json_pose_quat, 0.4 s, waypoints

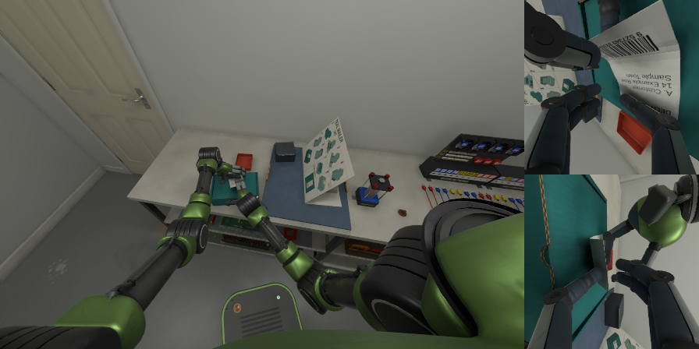R 617 -8 123, 95 11 -29, 29 4 96, 19, tips 0 -21 146, 12 14 146, -12 15 146. L 690 -23 102, 3 -73 -68, 24 66 -71, 25, tips 0 20 144, 12 -23 147, -12 -23 147. Base. Head -12 52. Camera 107 -15 843, 60 -13 -79, -21 -98 0
{"right": {"position": [0.617, -0.008, 0.123], "rotation": [0.397, 0.532, 0.602, 0.444], "gripper": 0.019, "thumb": [0.000, -0.021, 0.146], "index": [0.012, 0.014, 0.146], "middle": [-0.012, 0.015, 0.146]}, "left": {"position": [0.690, -0.023, 0.102], "rotation": [0.062, 0.107, 0.910, -0.395], "gripper": 0.025, "thumb": [0.000, 0.020, 0.144], "index": [0.012, -0.023, 0.147], "middle": [-0.012, -0.023, 0.147]}, "base": [0.000, 0.000, 0.000], "head": [-0.208, 0.906]}

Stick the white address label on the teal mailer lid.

{"right": {"position": [0.618, -0.008, 0.122], "rotation": [0.391, 0.538, 0.600, 0.445], "gripper": 0.020, "index": [0.012, 0.016, 0.146]}, "left": {"position": [0.688, -0.023, 0.091], "rotation": [0.055, 0.109, 0.911, -0.395], "gripper": 0.033, "thumb": [0.000, 0.028, 0.147]}, "base": [0.000, 0.000, -0.001], "head": [-0.206, 0.907]}
